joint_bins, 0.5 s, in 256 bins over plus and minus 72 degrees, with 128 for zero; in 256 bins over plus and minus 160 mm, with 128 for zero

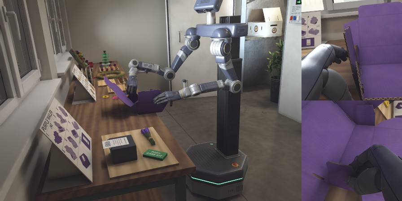R joints 11 45 -13 64 39 -91 -78, 595 -158 816, 16 -12 -98, 18 98 -9, 0, tips 16 42 123, 21 54 125, 3 51 125, -13 49 122, -28 50 109. L joints 21 -22 -17 111 48 -27 -23, 455 104 815, 51 -52 -69, -86 -22 -47, 96, tips 8 28 115, 22 -106 124, 4 -106 125, -12 -107 121, -28 -104 102. Torso joints 529. Base. Camera 933 1650 1346, -24 -92 -30, -96 27 -7

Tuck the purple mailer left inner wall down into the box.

134 92 126 171 122 152 111 1 128 128 128 128 128 128 128 128 128 128 128 128 128 128 128 134 123 114 127 114 143 133 255 128 128 128 128 128 128 128 128 128 128 128 128 128 128 128 128 128 128 128
